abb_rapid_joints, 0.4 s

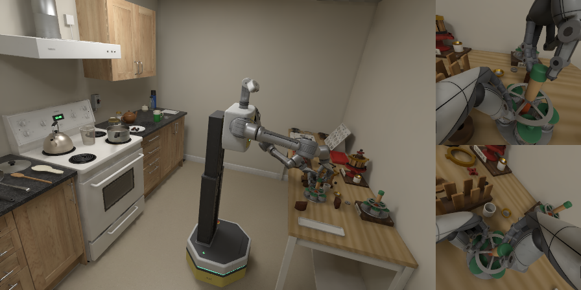R joints 83 25 -93 88 64 -59 70, 663 58 995, -26 -8 -96, 91 32 -27, 26, tips 15 26 134, 26 67 135, 7 69 136, -11 46 60. L joints 21 34 -48 102 4 -45 98, 643 104 905, 20 -62 -76, -95 -31 -1, 0, tips 19 -44 118, 20 -56 121, 7 -49 68, -11 -47 60. Torso joints 855. Base. Camera 287 -1555 1772, -22 90 -37, 96 28 9
T_ROB_R: MoveAbsJ [82.6,25.5,-92.7,88.1,64.5,-59.1,69.8], vmax, fine, tool0;
T_ROB_R: g_MoveTo 25.8;
T_ROB_R: Set_thumb [14.5,26.1,134.2];
T_ROB_R: Set_index [26.2,67.3,135.3];
T_ROB_R: Set_middle [6.9,69.0,135.7];
T_ROB_R: Set_ring [-11.1,46.2,60.4];
T_ROB_L: MoveAbsJ [20.8,33.9,-48.2,101.5,4.4,-44.6,98.3], vmax, fine, tool0;
T_ROB_L: g_MoveTo 0.0;
T_ROB_L: Set_thumb [19.0,-44.0,118.1];
T_ROB_L: Set_index [20.5,-55.6,120.9];
T_ROB_L: Set_middle [7.3,-48.7,67.8];
T_ROB_L: Set_ring [-10.9,-47.1,60.0];
Set_torso [855.1];
Set_base [0.0,0.0,0.0];

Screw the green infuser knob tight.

T_ROB_R: MoveAbsJ [82.1,20.0,-90.1,84.7,65.1,-81.5,119.9], vmax, fine, tool0;
T_ROB_R: g_MoveTo 11.2;
T_ROB_R: Set_thumb [15.5,43.0,130.2];
T_ROB_R: Set_index [24.6,58.1,132.4];
T_ROB_R: Set_middle [6.3,58.0,131.7];
T_ROB_R: Set_ring [-11.1,45.7,60.7];
T_ROB_L: MoveAbsJ [20.5,33.5,-48.3,100.2,3.9,-43.8,98.1], vmax, fine, tool0;
T_ROB_L: Set_thumb [17.8,-46.2,119.2];
T_ROB_L: Set_index [20.6,-51.6,119.6];
T_ROB_L: Set_middle [7.3,-47.9,68.4];
T_ROB_L: Set_ring [-10.9,-46.5,60.1];
Set_torso [854.1];
Set_base [-0.2,0.0,0.0];
